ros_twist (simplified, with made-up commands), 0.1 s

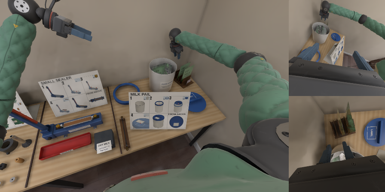R 912 -613 290, 5 -33 -94, -99 -16 0, 36. L 747 15 631, -10 -85 -52, -97 -3 22, 110. Base. Head -20 50. Camera 140 -30 876, 60 -22 -77, -34 -94 0

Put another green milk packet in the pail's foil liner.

right_twist: {linear: {x: -0.029, y: -0.217, z: -0.062}, angular: {x: -0.02, y: -0.07, z: 0.15}}
right_gripper: {position: 0.036}
left_twist: {linear: {x: 0.001, y: 0.005, z: 0.000}, angular: {x: 0.00, y: 0.00, z: 0.00}}
left_gripper: {position: 0.110}
cmd_vel: {linear: {x: 0.000, y: 0.000}, angular: {z: 0.00}}
head: {pan: 0.00, tilt: 0.00}
